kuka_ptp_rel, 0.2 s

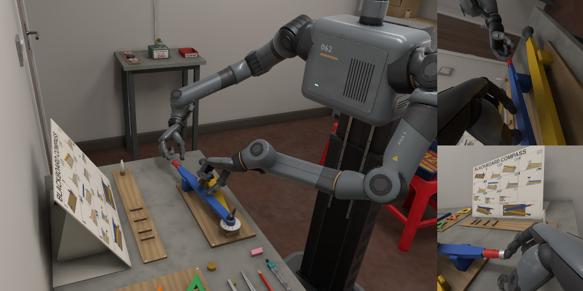R joints -26 52 10 84 123 -52 -30, 366 -454 54, 10 76 -65, 99 -14 -1, 14, tips 17 25 123, 25 68 124, 6 43 74, -13 40 67. L joints 27 9 -80 87 -18 -37 11, 419 -222 78, 62 -9 -78, -4 99 -14, 13, tips 16 -25 124, 25 -66 125, 6 -43 74, -13 -40 66. Torso joints 753. Camera 1057 527 791, -59 -64 -49, -76 65 6

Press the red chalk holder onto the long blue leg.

R: PTP_REL {A1 -0.08, A2 -0.22, A3 0.15, A4 0.04, A5 0.20, A6 -0.26, A7 -0.19}
R: GRIP(13.9)
L: GRIP(12.3)
L: SET_index({index_x -0.2, index_y -1.8, index_z 1.0})
